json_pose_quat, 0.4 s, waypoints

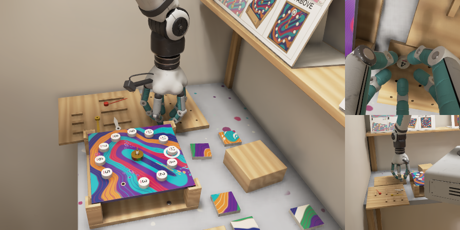R 534 -284 45, 0 0 -100, 100 -2 0, 33, tips 0 -24 147, 23 -8 147, 15 20 146, -14 20 146, -23 -8 146. Base. Camera -54 -497 510, 77 25 -59, 35 -94 5
{"arm": {"position": [0.534, -0.284, 0.045], "rotation": [0.001, -0.714, -0.700, 0.002], "gripper": 0.033, "thumb": [0.000, -0.024, 0.147], "index": [0.023, -0.008, 0.147], "middle": [0.015, 0.020, 0.146], "ring": [-0.014, 0.020, 0.146], "little": [-0.023, -0.008, 0.146]}, "base": [0.000, 0.000, 0.000]}

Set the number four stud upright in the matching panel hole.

{"arm": {"position": [0.535, -0.284, 0.030], "rotation": [0.001, -0.715, -0.699, 0.001], "gripper": 0.018, "thumb": [0.000, -0.017, 0.144], "index": [0.014, -0.004, 0.143], "middle": [0.009, 0.013, 0.142], "ring": [-0.008, 0.012, 0.143], "little": [-0.014, -0.005, 0.143]}}
